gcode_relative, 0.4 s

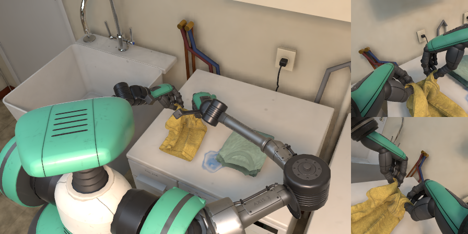R 537 9 969, 16 25 -95, 79 55 28, 0, tips 18 45 121, 21 61 125, 3 59 125, -12 54 122, -27 56 110. L 538 87 970, 22 -41 -89, -95 13 -30, 0, tips 17 -44 123, 21 -58 126, 4 -55 126, -13 -50 122, -27 -51 110. Base. Camera -197 -417 1831, 57 40 -71, 50 -86 -9

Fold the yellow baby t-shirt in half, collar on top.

T1 G91 G1 X-1.7 Y-13.7 Z-4.9 A-0.6 B-2.9 C0.8 S0.0
T2 G91 G1 X-2.3 Y-13.1 Z-5.9 A2.0 B-1.6 C-1.8 S0.0
